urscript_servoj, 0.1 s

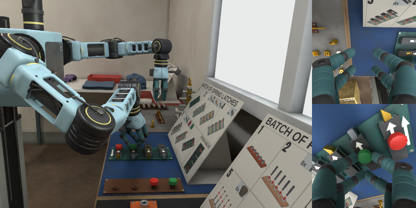R joints 53 27 -73 112 -126 86 108, 400 1 46, 13 21 -97, -86 51 0, 17, tips 17 -15 130, 19 18 131, -19 6 127, -19 -4 127. L joints 93 45 -87 94 -88 95 -40, 507 197 189, 0 -1 -100, 0 -100 1, 30, tips 19 23 131, 19 -23 131, -19 -23 131, -19 23 131. Torso joints 664. Base. Camera 371 -888 419, 11 97 -24, 99 -10 4
servoj([0.9253, 0.4709, -1.2796, 1.9597, -2.1955, 1.5058, 1.8873]) # right
rq_move(216) # right
set_thumb([0.017, -0.015, 0.130]) # right
set_index([0.019, 0.018, 0.131]) # right
set_middle([-0.019, 0.006, 0.127]) # right
set_ring([-0.019, -0.004, 0.127]) # right
servoj([1.6198, 0.7813, -1.5121, 1.6406, -1.5297, 1.6538, -0.7052]) # left
rq_move(187) # left
set_thumb([0.019, 0.023, 0.131]) # left
set_index([0.019, -0.023, 0.131]) # left
set_middle([-0.019, -0.023, 0.131]) # left
set_ring([-0.019, 0.023, 0.131]) # left
set_torso([0.664])
set_base([0.000, 0.000, 0.0000])

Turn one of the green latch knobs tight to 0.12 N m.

servoj([0.9069, 0.4533, -1.2699, 1.9679, -2.2536, 1.5433, 2.0686]) # right
rq_move(250) # right
set_thumb([0.018, 0.012, 0.115]) # right
set_index([0.019, -0.023, 0.103]) # right
set_middle([-0.019, -0.022, 0.106]) # right
set_ring([-0.019, 0.024, 0.105]) # right
set_thumb([0.019, 0.024, 0.131]) # left
set_middle([-0.019, -0.024, 0.131]) # left
set_base([0.000, 0.000, 0.0001])
